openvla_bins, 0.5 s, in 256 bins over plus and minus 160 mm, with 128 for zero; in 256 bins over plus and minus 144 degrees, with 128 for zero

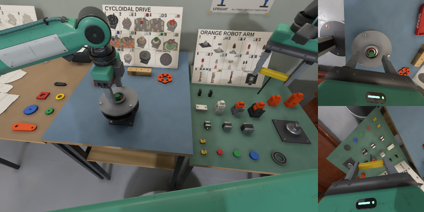R 324 -87 403, -1 63 77, -83 -44 35, 71. L -152 -50 490, 0 64 77, 10 -76 64, 70. Base. Camera 491, 0 -64 -77

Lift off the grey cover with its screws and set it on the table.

128 128 128 128 128 128 142 128 141 145 128 128 128 161 128 128 128
